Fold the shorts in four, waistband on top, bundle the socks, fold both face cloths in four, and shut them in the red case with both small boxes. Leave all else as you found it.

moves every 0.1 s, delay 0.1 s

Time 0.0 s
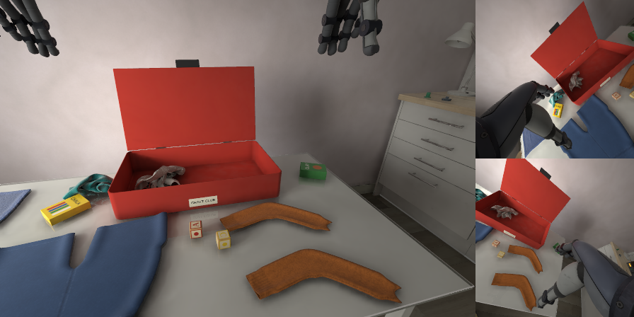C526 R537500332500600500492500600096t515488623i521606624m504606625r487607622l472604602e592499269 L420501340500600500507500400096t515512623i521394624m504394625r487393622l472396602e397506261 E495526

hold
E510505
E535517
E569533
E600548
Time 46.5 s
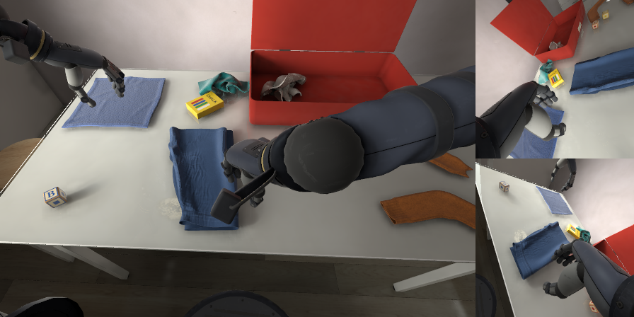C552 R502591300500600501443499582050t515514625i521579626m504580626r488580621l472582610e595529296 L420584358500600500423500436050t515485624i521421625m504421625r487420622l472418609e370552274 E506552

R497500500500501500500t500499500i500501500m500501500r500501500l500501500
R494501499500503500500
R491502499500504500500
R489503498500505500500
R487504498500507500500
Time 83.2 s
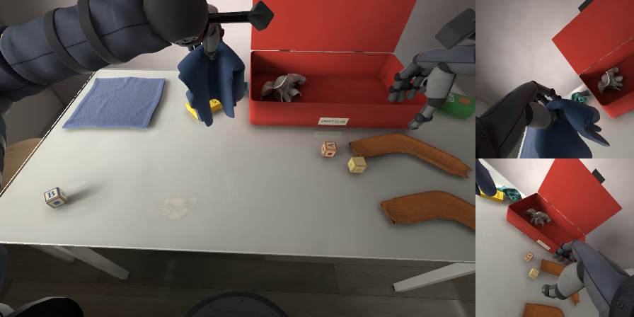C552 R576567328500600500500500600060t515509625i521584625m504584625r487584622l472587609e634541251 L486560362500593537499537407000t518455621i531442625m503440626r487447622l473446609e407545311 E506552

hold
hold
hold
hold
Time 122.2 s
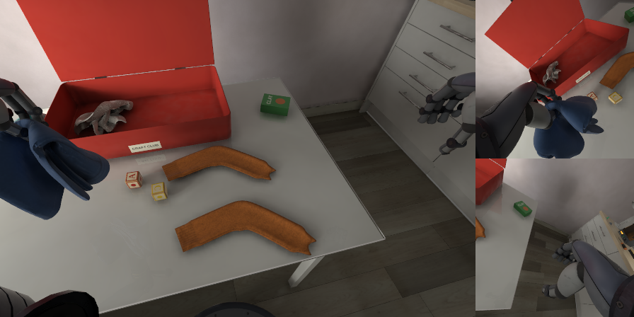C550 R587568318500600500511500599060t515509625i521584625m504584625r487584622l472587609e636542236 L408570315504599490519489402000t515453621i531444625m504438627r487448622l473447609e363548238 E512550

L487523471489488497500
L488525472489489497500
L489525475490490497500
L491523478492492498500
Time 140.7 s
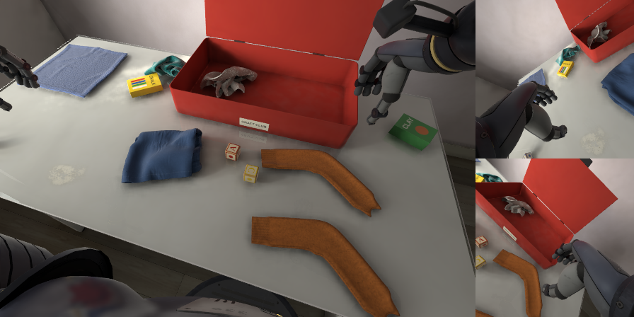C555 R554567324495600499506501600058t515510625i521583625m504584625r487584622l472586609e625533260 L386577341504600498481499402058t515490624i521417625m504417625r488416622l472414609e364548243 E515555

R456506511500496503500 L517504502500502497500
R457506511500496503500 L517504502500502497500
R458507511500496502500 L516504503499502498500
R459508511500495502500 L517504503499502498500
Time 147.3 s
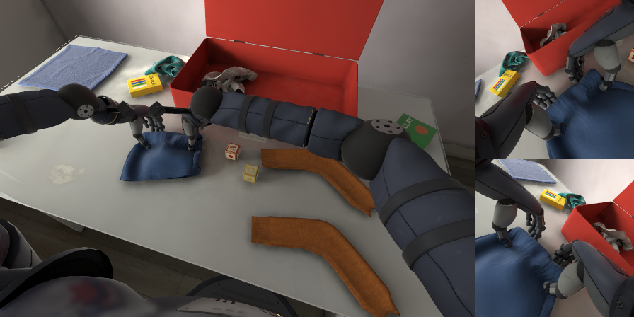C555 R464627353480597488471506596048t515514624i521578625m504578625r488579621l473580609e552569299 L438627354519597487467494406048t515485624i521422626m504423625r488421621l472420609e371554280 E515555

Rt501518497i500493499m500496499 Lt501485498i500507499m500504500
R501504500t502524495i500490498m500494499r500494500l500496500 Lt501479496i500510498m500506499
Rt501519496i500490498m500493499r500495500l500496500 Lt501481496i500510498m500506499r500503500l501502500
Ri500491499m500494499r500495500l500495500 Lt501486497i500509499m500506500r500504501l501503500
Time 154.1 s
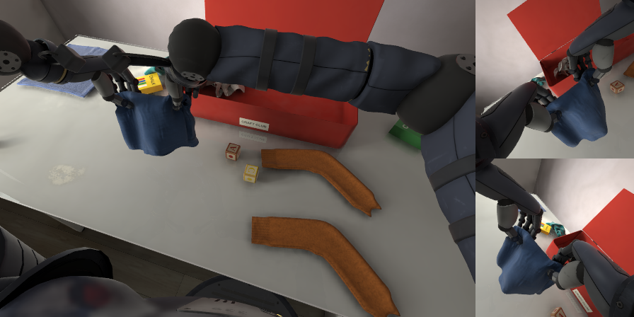C555 R466582343480598504472490595006t517540623i521562626m504560626r487555622l472557609e562542300 L440583344519598502466509406004t517459621i521439625m504441624r487444622l472442609e366547263 E515555

R508467498504500500500e508473494 L507466498504500499500
R509475498503500500500 L508475499504500500500
R512485499503501500500i500486495 L511484499503501500500
R516492499503503500500m501492497 L514491499503502500500
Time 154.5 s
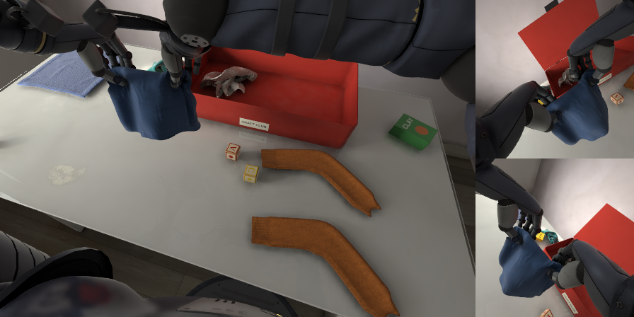C555 R469568342481598510472485595006t517540623i521562626m504560626r487555622l472557609e565530298 L443569343520598508466515407004t517459621i521439625m504441624r487444622l472442609e366547266 E515555

R521495498502503499500 L520494499503503499500
R526495499502504499500l500499500 L526495500503504499500
R532496500502504500500t500518492 L531495502502504500500
R536497501502503500500 L536496504502503500500t500486495
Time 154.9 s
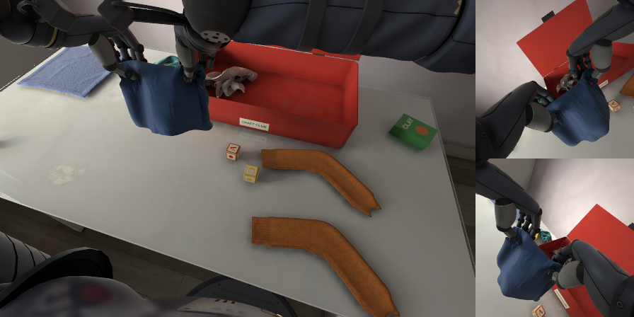C555 R476566342482597514475482595006t517540623i522562626m504560626r487555622l472556609e572527296 L450566343521597511463518409004t517459621i521439625m504441624r487444622l472442609e368547271 E515555

R540497502502503499500t500516494i499487496m500493497e519500493 L540496505502503499500e517499538
R543496502502504499500t500518492i499486495m500492496e535503488 L543496506503504499500i499512496
R546496502502503500500t499512496i499489497m500494498e538508486 L546496507503504500500t500486494i499513496m501505498r500501500
R548497504502503500500t499510496i499490497r500498499e538509484 L548497509502503500500l500501500
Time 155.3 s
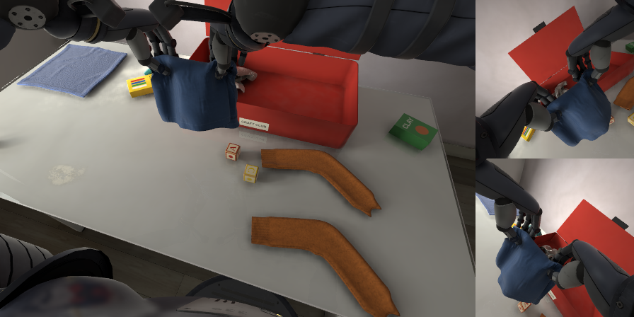C555 R493564342484597519481478596006t517540623i522562626m504560626r487555622l473556609e586528292 L467564345522597513458522412004t517458622i521438625m504441624r487444622l472442609e375547287 E515555

R549498506502504499500t499512496i499489497 L550498511502503499500t500486494m500506498
R549498507502504499500t500515494i499488496m500493497 L550498512503503499500r500501500
R548498508502503499500t500518493i499487496m500492497 L549498513503503499500
R548498510502503499500t500516494i499488496m500493497l500499500 L548498515502503499500t500485494i500514495
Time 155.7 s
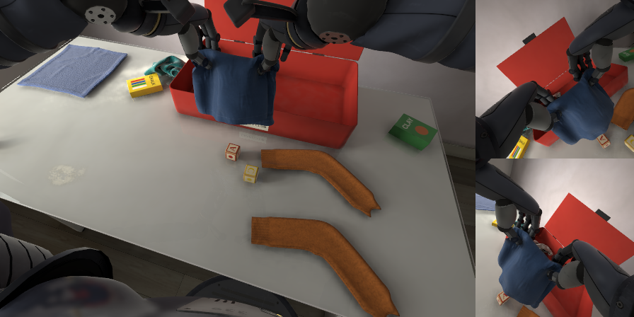C555 R514563345485596523486475596007t517539624i522561626m504560626r487554622l473556609e601531284 L488564349523596515454525415004t517458622i520438626m504441625r487444622l472443609e389547305 E515555

R546499512502504500500t500518493i498487496m501493497 L547498517502504500500r500501499
R544499513502504500500t501520492i498485495m501492497 L545499518503504500500
R541499515502504499500 L542499520503503499500m501506498r500501500
R537498517502504499500m500491496r500498500 L538499521503503499500e533497516
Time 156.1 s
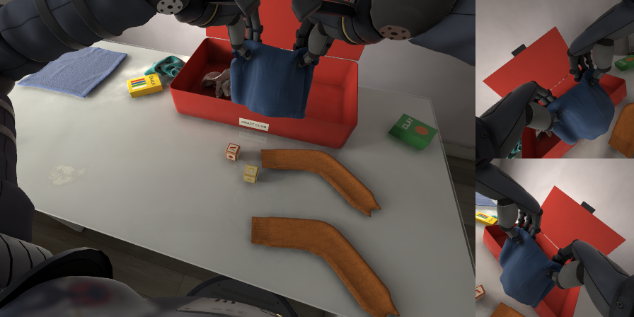C555 R531562349486596526490473596006t517539624i521561626m504560626r487554622l473555609e613534275 L505563355524596516450527418003t518458622i521438626m503441625r487445622l472443609e406547319 E515555

R533499520502504499500 L533499524503503499500l501501500
R528499522503503500500t501520491 L529499526503503499500
R523499524503503500500 L523500528503503499500
R518500526503503499500 L518500529503503499500
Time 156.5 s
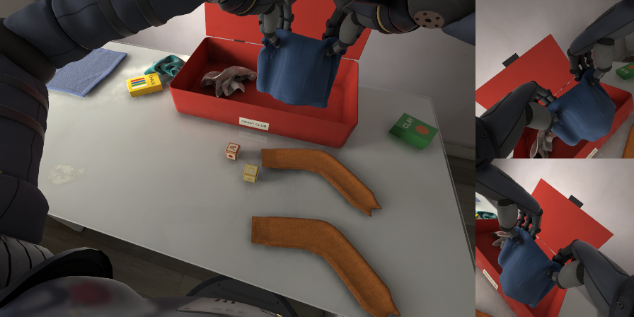C555 R548561358489595530495469595006t517540624i521561626m503559626r487553622l473555609e617536271 L522562366526595519446531422003t518458622i521438626m504441625r487445622l473444609e419546325 E515555

R515501529503502499500 L515501530503501499500
R514501531504501499500 L514502532504500499500
R515502532504500499500 L515503534504500499500
R515503534504500498500 L515503535505500498500
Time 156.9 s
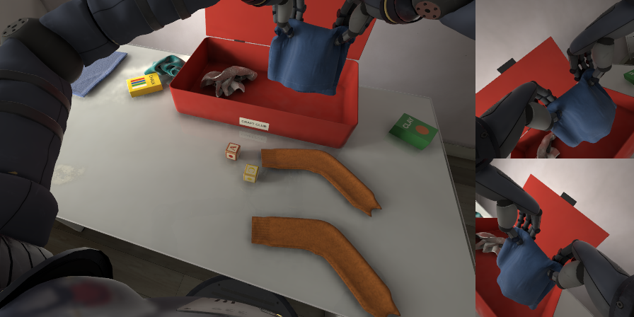C555 R554562369490594534497466594006t517540623i521561626m503559626r487553622l473555609e616538273 L529562377527594521444534424003t518458622i521438626m504441625r487445622l473444609e428547327 E515555

R515504536504500498500e493504507 L515504536505500498500e522501504
R515504537505500499500t501520492e488503513 L514504537504500499500
R513504534504500499500 L512504534504499499500
R511504531503501499500i500484494l500499500e485500513 L511504531504499499500
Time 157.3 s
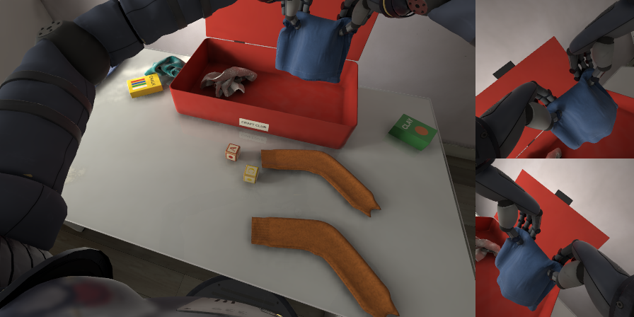C555 R562564385492592539496460592005t517540623i521561626m503559626r487553622l473555609e612540277 L537565393529592527444539427003t518458622i521438626m504441625r487445622l473444609e438549329 E515555

R509502526503501499500e486499512 L509503527503500499500
R507501522503500499500e488501510 L506502522503500499500
R505501517 L504501516
R503501512502500500500 L503501512
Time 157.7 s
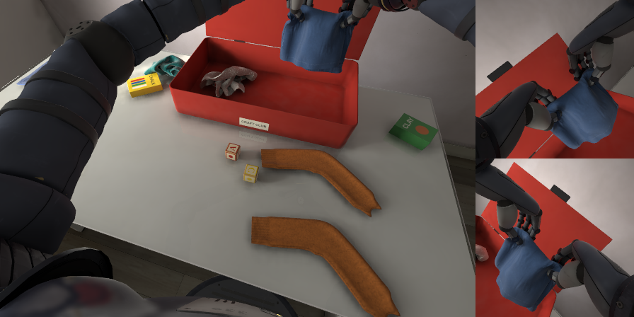C555 R566565395493590542496458590006t517540624i522561626m503559626r487553622l473554609e606540282 L540566403530591530445542428003t518458622i521438626m504441625r487445622l473444609e447549329 E515555

R501500506
hold
L499499501501500499500
hold
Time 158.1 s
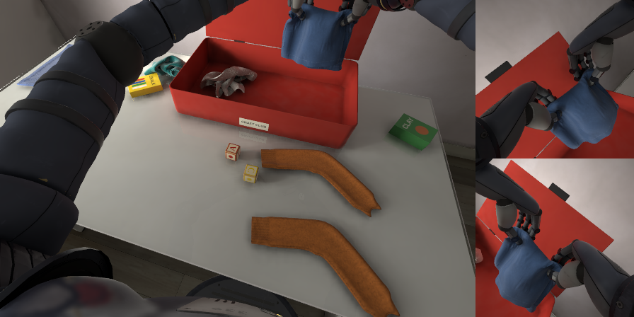C555 R567566400493590544495456590006t517540624i522561626m503559626r487553622l473554609e605541284 L542567408530590531445543429003t518458622i521438626m504441625r487445622l473444609e449549329 E515555

hold
L499500500
hold
hold
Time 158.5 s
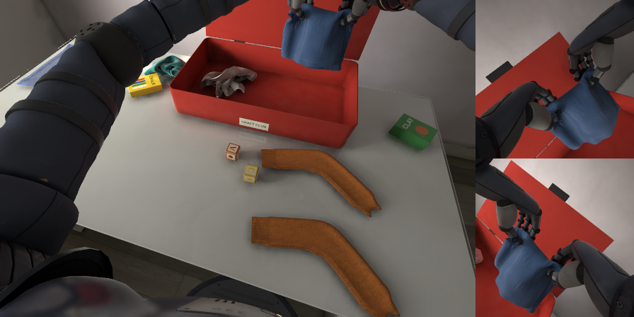C555 R567566400493590544495456590006t517540624i522561626m503559626r487553622l473554609e604541284 L542567408531590532445544429003t518458622i521438626m504441625r487445622l473444609e449550329 E515555

hold
Rt500519492i498486495
Rt499512495i498489496m501494497 Lt499489496i499512497m500505498
Rt499509497i499491497 Lt498493498i499509498m500504499
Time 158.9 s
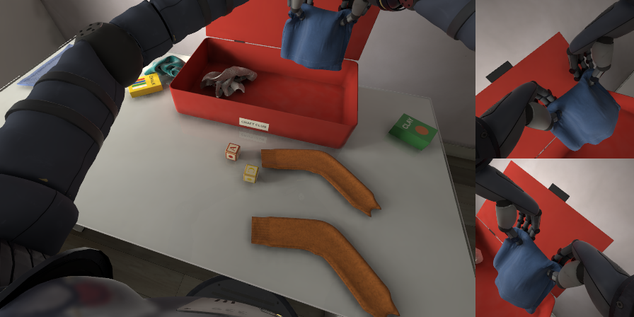C555 R567566400493590544495456590006t517540624i522561626m503559626r487553622l473554609e604541284 L542567408531590532445544429003t518458622i521438626m504441625r487445622l473444609e449550329 E515555

Rt500512496i499489497 Lt499491496i499511496m500505498r500501499
Rt500515494i499488496m501493497 Lt499487495i499513496m500506498r500502499l500501500
Rt500518493i499487496 Lt500484493i499514495m500506497
Rt501520492i499486495m500492497 Lt500482493i499515495m501507497
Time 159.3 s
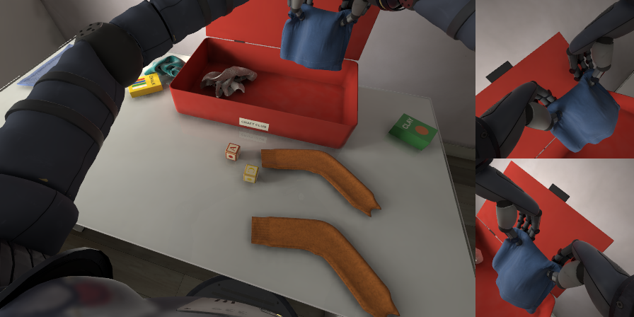C555 R567566400493590544495456590006t517538624i521560626m504559626r487553622l473554609e604541284 L542567408531589532445544429004t518459623i521439626m504442625r487446622l473445609e449550329 E515555

Rt501522491i499485494
hold
Rm501492496 Lm500507497r500501500
hold
R501501501 L500501501l500501500
R502503503 L500503503
R502506505501500500500 L501506505r500501500
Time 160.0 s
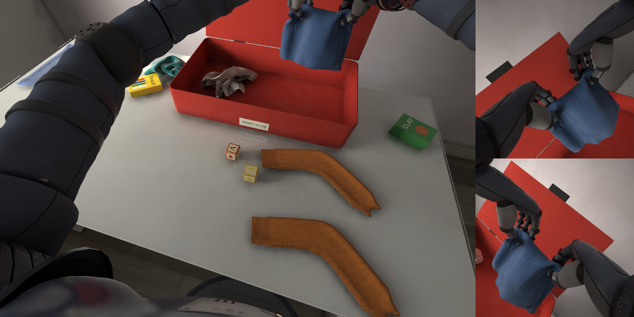C555 R567566400493590544495456590005t517539624i520561626m503559626r487553622l473554609e604541284 L542567408531589532445544429003t518458623i521439626m504442625r487447622l473446609e449550329 E515555

R502509507 L501508507501499500500
R503512508501501500500 L502511509
R503514509501501499500 L502513509502500500500
R503516509502500499500 L502515509
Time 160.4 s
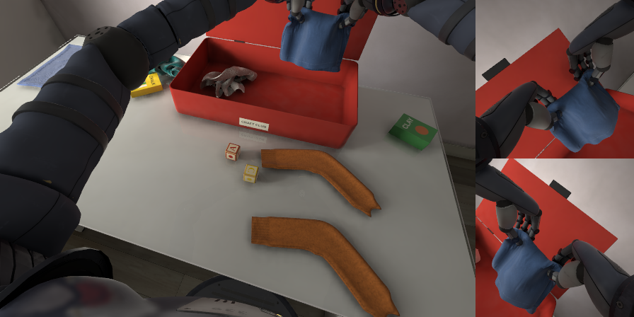C555 R568569403493589545495455589005t517539624i520561626m504559626r487553622l473554609e603543285 L543570411531589533446545429003t518458623i521439626m504442625r487447622l473446609e452552329 E515555

R503518509 L502517509502500499500
R503520508502500500500 L502519508502500499500
R503520506 L502519507502500500500
R502520504502500499500 L501519505502500500500
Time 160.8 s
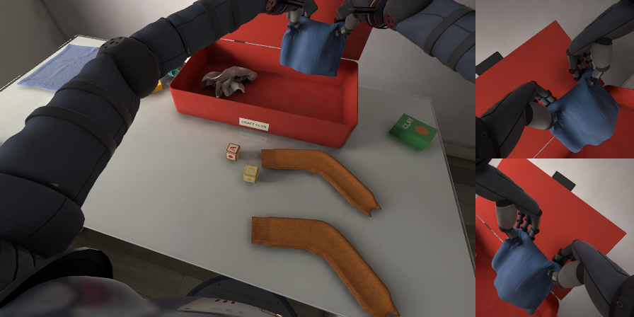C555 R569576406494588546495453588005t517539624i520561626m504559626r487553622l473554609e600547287 L544576414532588535446547430003t518458623i521439626m504442625r487447622l473446609e455555329 E515555

R501519504 L500518503502500499500
R501520502502501500500 L500519502502500499500
R500519501502501500500 L500519502502499499500e500508499
R501519500t501519492i500486495 L500519500
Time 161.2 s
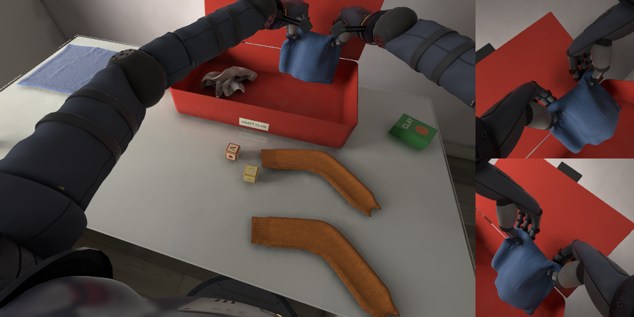C555 R569584409495587548495451587005t517539624i520561626m504559626r487553622l473554609e599552288 L544585416532587537446549431003t518458623i521439626m504442625r487447622l473446609e457560328 E515555

R500519498500500500500t501518493 L499518498500500501500
R499519495498500500500t500516494i500487496m501493497 L498519495498500501500t500484493
R498519493498500501500t499509497i499491498m501495498 L497519493497500501500
R498519491497500501500 L497519491497500501500t499488496i500513496m500506498
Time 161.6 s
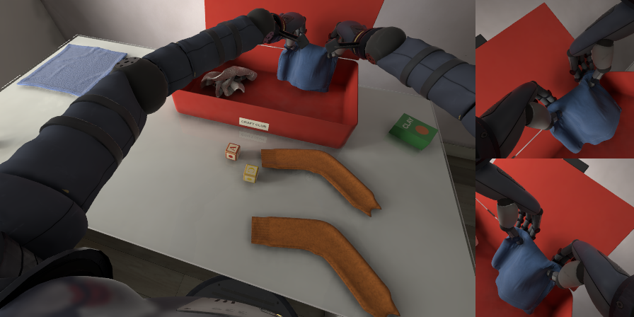C555 R569594408495587549495451587006t517539624i522561626m504559626r487553622l473554609e599557288 L544594416532587537446549431003t518458623i521439626m504442625r487447622l473446609e456563327 E515555

R497518490497500501500i499491497r500499500 L497518491497500501500
R497517490496500501500t499513496i499490497m500494498r500498500 L496517490496500501500
R497517490495500501500t499511497i500491497 L496517490495500501500t499486494r501502500
R497517489495500502500t500513496i499490497 L496516489495500501500t499484493i499515495m501507497l500501500
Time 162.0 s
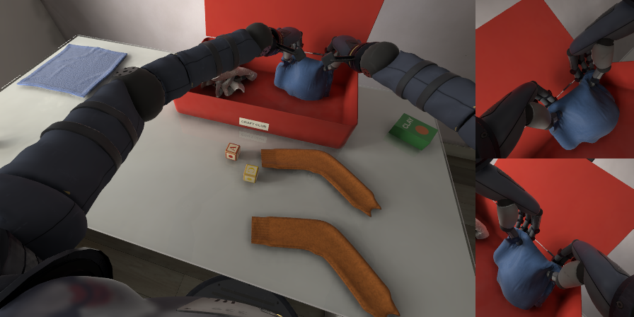C555 R568601405494589545496454589007t517538624i521560626m504559626r487553622l473554609e600560286 L543601412531589533446545429003t518459623i522439626m503442626r487447622l473446609e454567327 E515555

R497517488495500502500t499512496m500494497l500499500 L496517488495500502500t500482492i499516494
R496516487495500502500i499490497 L496516487495500502500
R496515487495500501500t500514495m500493497 L495515487495500502500t499486494i499513495
R496514486495500501500t500516494i500488496m501493497 L495514486495500501500t499484494i498514495
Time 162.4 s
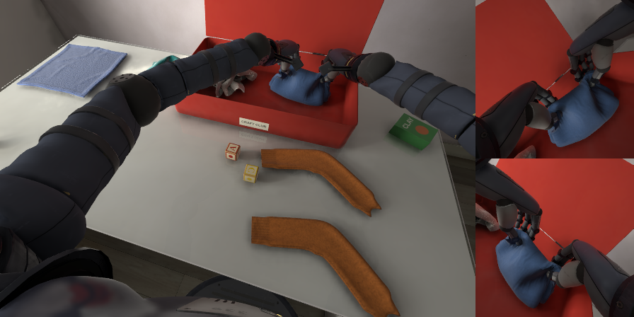C555 R566609399491592538497462592006t517538625i521560626m503558627r487552622l473553609e602562285 L541609407528592526445538426003t518459623i522440626m504442626r488448622l473447609e451570326 E515555

R496513486495500501500t500519493i499487496m501492497 L495514486495500501500t499486495i498513496e491502500
R496513485494500502500t501521492i499486495m501492496 L495513486495500502500
R495513485494500502500t501523491i499485495m501491496 L495512486494500502500
R496513485494500502500t501524490i499484494r500498499l500499500 L495512485493500502500t499483493i499515495
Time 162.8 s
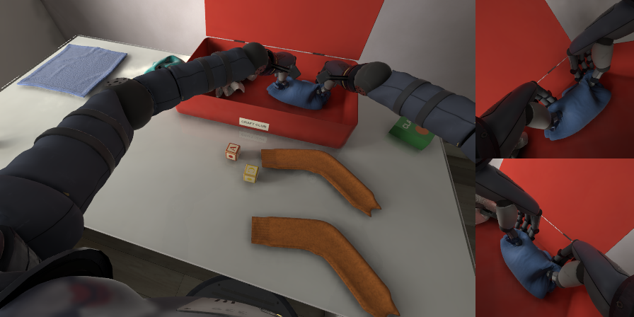C555 R565614394489594532497468595006t517538625i521560627m504558627r487552622l473553609e604564283 L539615401527594520444532424003t518459624i521439627m504443626r488448622l473447609e447572326 E515555

R495512484494500502500m500491496 L494511484494500502500t500481492i499516494m500507497
R496510485494500502500 L495510485495500502500t499486494i500513495m500506497
R496508486495500501500 L495509486495500502500t499485494
R497506488495500501500 L496507489495500501500t500483493i500515495m501507497
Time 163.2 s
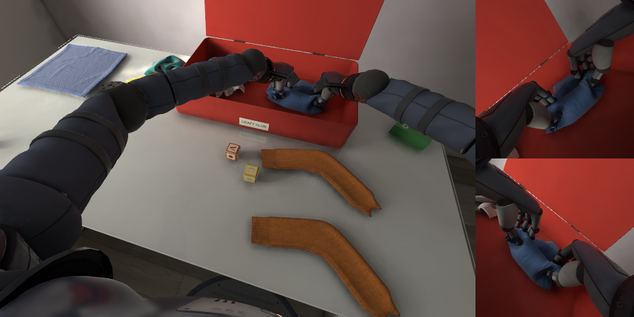C555 R562620386486596523498477597005t517538625i521559626m503558627r487551622l473552609e606564281 L537620394524596511443523421003t518459624i521440626m503443626r488448622l473447609e444573326 E515555

R498506490496500501500 L496506491496500501500t500481492
R498504493497500501500 L497504492497500501500t500479491i498516494m501508497
R499503494 L498503494i498516494
R500502497 L499502497
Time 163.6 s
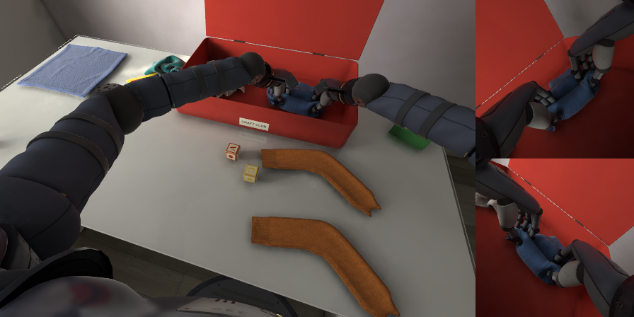C555 R561622382484597518498482598005t517538625i521559626m503558626r487551622l473552609e608565280 L536622389522597506443518420003t518460624i522440627m504443626r488448622l473447609e442574325 E515555

R500502499499500500500 Lr500501499
hold
hold
Rt501522491i499486495m501492496r501501500l499501500 Lt500481492i499515495m500506497l500499500
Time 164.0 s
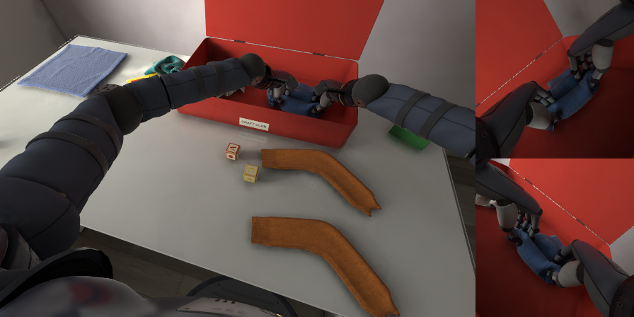C555 R560623381484597517499483599005t517538625i521559626m503558626r487550622l473552609e608565280 L536623389522597505443517420003t518460624i521440626m504443626r488448622l473447609e442574325 E515555

Rt500509496i500495497m501500498r500509501l499507501 Lt498494497i500505497m500498499r499492501l498492501
Rt499490499i500508499m501511499r500515501l498515501 Lt497512500i500492499m500488500r499482501l499485501
Rt498481500i500514499m501514499r500517500l499521500 Lt497521501i500486499m500483500r500478500l500481500
Rt498480500i500514499m500514499r501511499l501516499 Lt498522501i500486500m500485500r501486499
Ri500511500m500508500r501511499l501510499 Lt499513500m500490499r501493499l501491499
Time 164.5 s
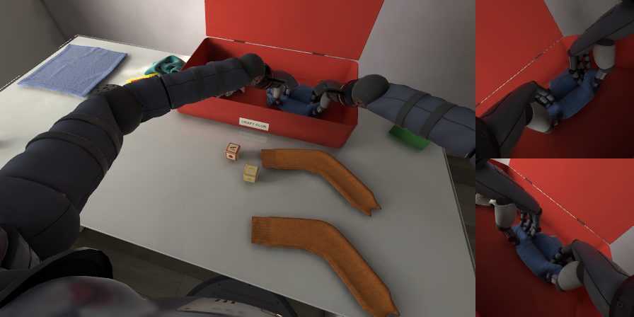C555 R561623381484597516499483599022t516530624i521567625m504567625r487564622l471566610e608565280 L535623389522597505443517420022t516469624i521433625m504433626r487432622l471433610e442574325 E515555

Rt500496500i500503500m500503500r500508500 Lt500504500i500498500m500497500r500498500l501495499
Rl500502500 Lm500501500
Ri500498500 Lt500499500l500499500
Rr500501500
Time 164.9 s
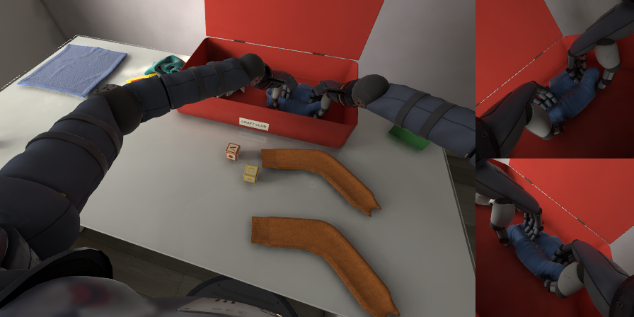C555 R561623381484597516499483599042t515518624i521576625m504575625r488574622l472576609e608565280 L535623389522597505443517420042t515482624i521425626m504424625r488425622l473424609e442574325 E515555

Rr500499500
Rr500499500
hold
Rt500498500i500502500m500502500r500503500l500502500 Lt500502500i500498500m500498500r500498500l500498500
R500497499i500503500m500503500l500503500 L500498499t500503500i500497500m500497500r500497500l500497500
R500494497r500503500 L499494498499501500500
R500489496 L498488496i500499500
R499484495 L498484495
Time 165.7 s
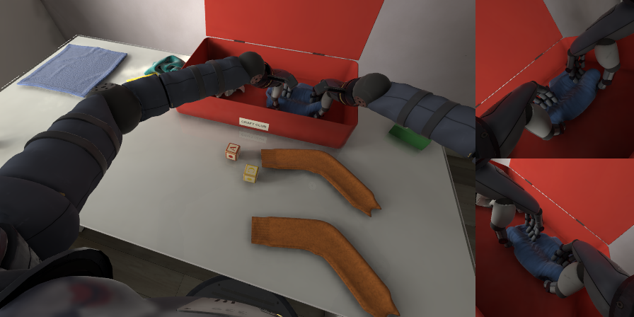C555 R560621380484597516499483599045t515517624i521577625m504577625r488577622l472579609e608564280 L535621388522597504442517420046t515483624i521423626m504423625r487423622l472421609e441574325 E515555

R500479493 L498480494
R501476491 L497476493
R502471491499500500500 L495470493499500500500e490484503
R504466491 L492465494498500501500e490481503
